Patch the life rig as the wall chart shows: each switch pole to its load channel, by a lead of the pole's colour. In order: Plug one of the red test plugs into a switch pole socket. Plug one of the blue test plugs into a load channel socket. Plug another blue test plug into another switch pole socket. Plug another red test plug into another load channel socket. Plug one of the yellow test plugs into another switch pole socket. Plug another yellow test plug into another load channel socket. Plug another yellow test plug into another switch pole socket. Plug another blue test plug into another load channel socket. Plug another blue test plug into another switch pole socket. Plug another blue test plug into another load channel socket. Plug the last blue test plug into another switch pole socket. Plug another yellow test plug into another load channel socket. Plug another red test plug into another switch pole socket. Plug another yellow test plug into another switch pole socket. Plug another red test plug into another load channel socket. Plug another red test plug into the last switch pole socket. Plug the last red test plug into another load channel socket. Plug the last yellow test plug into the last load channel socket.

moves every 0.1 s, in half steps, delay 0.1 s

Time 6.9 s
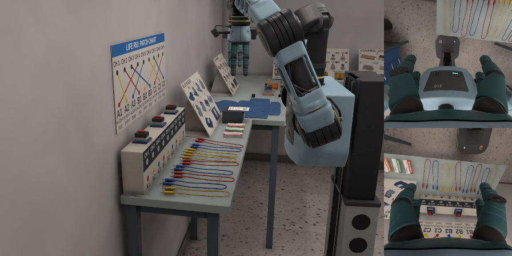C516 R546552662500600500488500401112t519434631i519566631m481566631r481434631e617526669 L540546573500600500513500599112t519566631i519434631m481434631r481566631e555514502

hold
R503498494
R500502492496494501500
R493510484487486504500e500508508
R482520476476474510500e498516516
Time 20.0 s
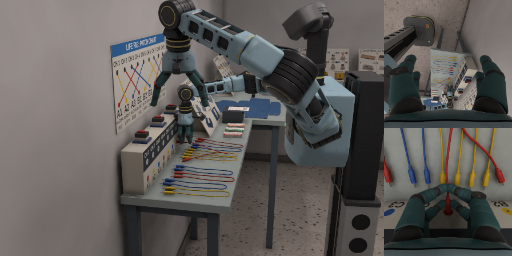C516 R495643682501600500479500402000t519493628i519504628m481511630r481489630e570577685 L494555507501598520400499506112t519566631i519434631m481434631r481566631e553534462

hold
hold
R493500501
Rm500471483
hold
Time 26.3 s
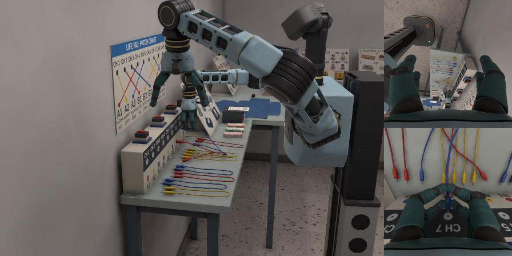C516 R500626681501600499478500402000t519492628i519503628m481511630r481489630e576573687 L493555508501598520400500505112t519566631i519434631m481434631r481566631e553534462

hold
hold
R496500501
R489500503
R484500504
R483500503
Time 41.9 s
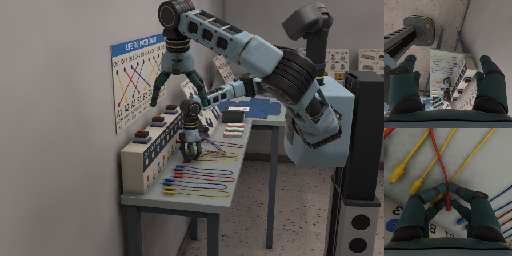C516 R501652652500600501554500416000t519492629i519507629m481512630r481489630e568580684 L493555507501598520400500505112t519566631i519434631m481434631r481566631e553534462

R501498501t500516492i500477486m500472485r500527485
R501490501i500476485m500472484r500527484
R501482501
R503476500t500514493i500479488m500475486r500524487
R503480500t500508497i500488494m500484493r500516493
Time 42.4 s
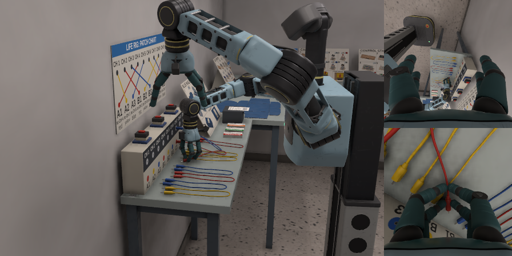C516 R501651653501600501553500415000t519492629i519507629m481511630r481489630e569579684 L493555508501598520400500505112t519566631i519434631m481434631r481566631e553534462

Rt500506498i500491496m500488495r500512495
R501494499m500487495
hold
hold
hold
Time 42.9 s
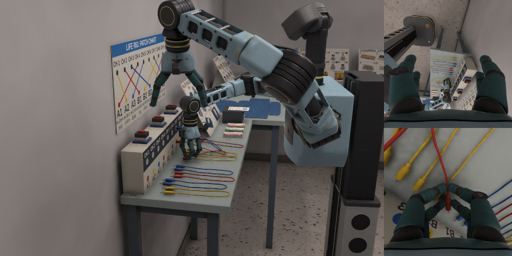C516 R501649653501600501553500415000t519491630i519507629m481512630r481489630e569579684 L493555508501598520400500505112t519566631i519434631m481434631r481566631e553534462

R503498500
hold
R503496500
R501480499500502500500
R501458499500506497500e497482500
R503428497500512497500e499472501
R504404499501520499500
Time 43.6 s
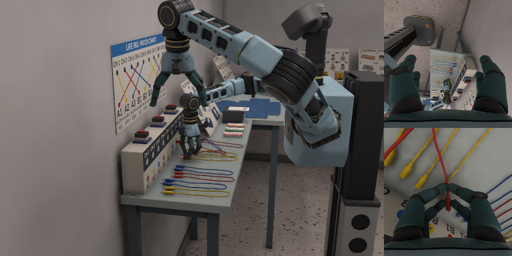C516 R501645653501600501552500415000t519491630i519507629m481512630r481489630e569578684 L493555508501598520400500505112t519566631i519434631m481434631r481566631e553534462

R506386511500528500500t500509496i500487494m500483492r500516493
R508380531500536500500t500511495i500484492m500480490r500519491
R514402565500540500500t500513494i500481490m500477488r500522489
R519434599500540500500t500515493i500479488m500475486r500524487
R522466625500540500500t500516491i500476485m500472484r500527484
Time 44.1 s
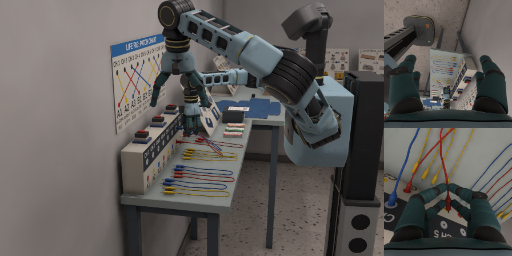C516 R503623661501600500529500404000t519492630i519507629m481512630r481489630e574571687 L493555507501598520400500505112t519566631i519434631m481434631r481566631e553534462

R524486636500538500500t500517490i500475484m500471482r500528483
R523494640500536500500
R523498640500534500500t500517491m500471483
R523500640501534501500e525498506
R523500640503536500500
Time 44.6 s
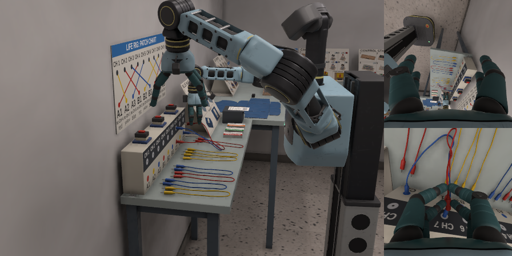C516 R507621689501600499504499400000t519492629i519507629m481511630r481490630e583572690 L493555508501598520400500505112t519566631i519434631m481434631r481566631e553534462

R521502633503534500500
R520506620503532500500
R513518593504528501500
R507530564504524501500
R494530537503516500500
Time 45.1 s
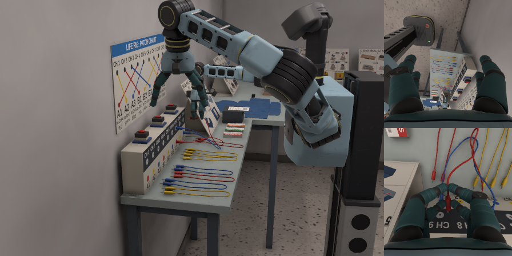C516 R510624712500600499482499402000t519493629i519507629m481511630r481490630e583573690 L493555508501598520400500505112t519566631i519434631m481434631r481566631e553534462

R486520520
R487508507
R492502500t500512494i500482490m500478488r500521489
Rt500506498i500490496m500487495r500513495
R501498499501500501500r500512495
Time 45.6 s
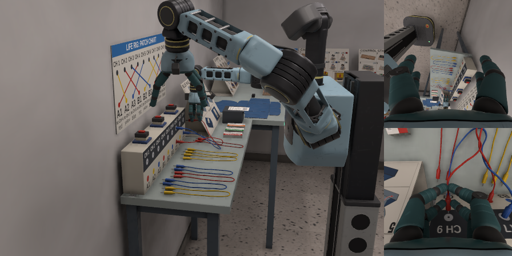C516 R508627715501600499478500402000t519492629i519507629m481512630r481489630e580573689 L493555508501598520400500505112t519566631i519434631m481434631r481566631e553534462

hold
Rt500507497m500486494r500513494
Rm500485494r500514494
R499498499
R493496499
R486496500
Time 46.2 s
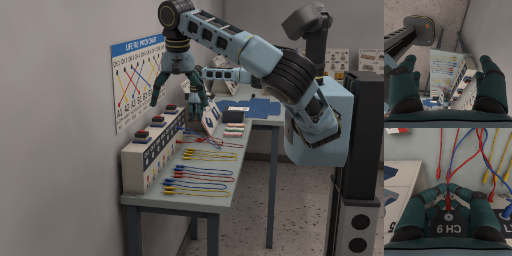C516 R508626715500600500478500402000t519492630i519507630m481512631r481489630e580573689 L493555508501598520400500505112t519566631i519434631m481434631r481566631e553534462

R482496501
R483496503
R483498503
R484498504
R483500503
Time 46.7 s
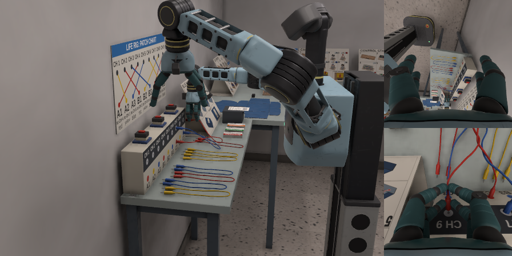C516 R504626715500600499478500402000t519492630i519507630m481512631r481489630e575573687 L493555508501598520400500505112t519566631i519434631m481434631r481566631e553534462

R482500501t500509496i500486493m500482491r500517492
R480500503501500501500t500511494i500483491m500479489r500520490
R482500501t500513493i500481489m500476487r500522488
R483500503t500515492i500478487m500474485r500525486
R483500503t500517491i500476485m500471483r500527484
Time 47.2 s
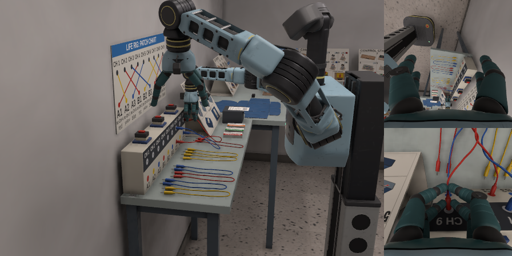C516 R502626716501600500478500402000t519492630i519507629m481512631r481490630e571573685 L494555508501598520400500505112t519566631i519434631m481434631r481566631e553534462

Ri500474484m500470482r500528483
hold
R492500500501500501500t500517490
Rt500515493i500479488m500474486r500523487
Rt500511495i500485492m500480490r500517491
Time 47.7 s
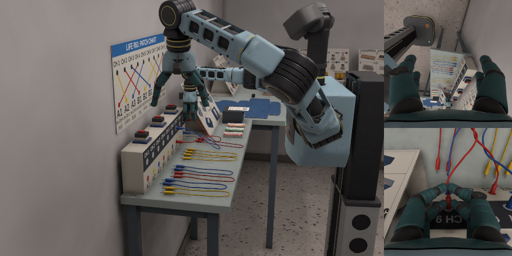C516 R501626716501600500478500402000t519492629i519506629m481512631r481491630e570573685 L494555507501598520400500505112t519566631i519434631m481434631r481566631e553534462

Rt500507497i500490495m500485493r500512495
R494500500t500506498i500492496m500487494r500510496
R500500500t500501499i500498498m500493497r500505498
R503498500t500491501i500509501m500504500r500494501
Rt500489501i500511501m500506500r500491501
Rt500490501i500511502m500507500r500491501
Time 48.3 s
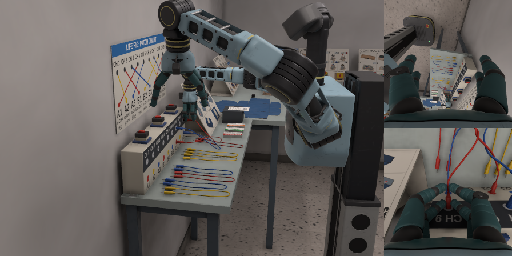C516 R500626716500600500478500402012t519485630i519513630m481515631r481486631e570573685 L493556508501598520400500505112t519566631i519434631m481434631r481566631e553534462

Rt500496500i500506501
Rt500499500m500502500r500498500
hold
R506490492
R510476485i500499500m500499500r500501500
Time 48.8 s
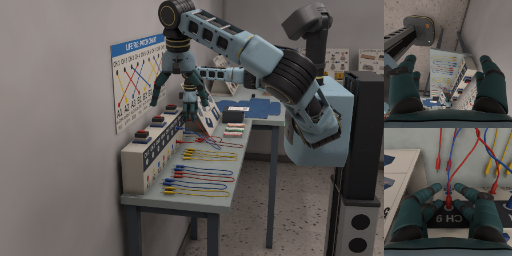C516 R501626716500600500478500402021t519481631i519519631m481519631r481481631e571573685 L493555508501598520400500505112t519566631i519434631m481434631r481566631e553534462

R517470461500502500500t500504500i500495500m500495500r500505500
R523470429e539490517
R528480397499502499500t500504500i500495500m500495500r500505500e548492517
R529490370499502499500t500504500i500495500m500495500r500505500
R528504355497502497500t500504500i500495500m500495500r500505500
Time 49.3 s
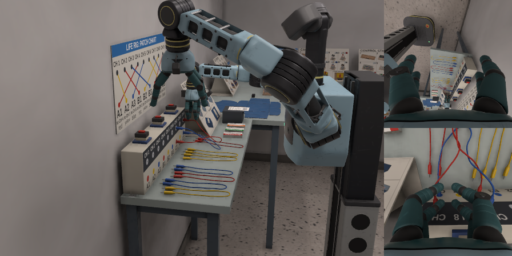C516 R504621705500600501477501403012t519485631i519513631m481514631r481486631e578571688 L493555508501598520400500505112t519566631i519434631m481434631r481566631e553534462

R527518350497504497500t500504500i500495500m500495500r500505500
R524548370t500504500i500495500m500495500r500505500
R521584401t500504500i500495500m500495500r500505500
R515612438t500504500i500496500m500495500r500505500
R509624469t500502500i500499500m500499500r500501500
